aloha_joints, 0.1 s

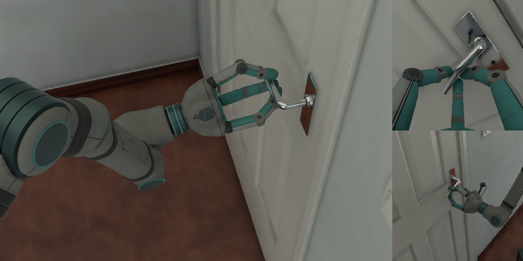R joints 2 21 39 98 -139 82 -34, 704 -150 997, 73 -67 16, -12 -35 -93, 14, tips 0 -22 177, 13 7 175, -12 7 175. Camera 23 -437 1918, 46 32 -83, 52 -85 -4
[0.029, 0.360, 0.687, 1.706, -2.433, 1.439, -0.598, 0.08, 0.000, -0.022, 0.177, 0.013, 0.007, 0.175, -0.012, 0.007, 0.175]

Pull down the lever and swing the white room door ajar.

[0.053, 0.371, 0.687, 1.722, -2.482, 1.440, -0.733, 0.11, 0.000, -0.022, 0.178, 0.018, 0.010, 0.177, -0.017, 0.009, 0.177]
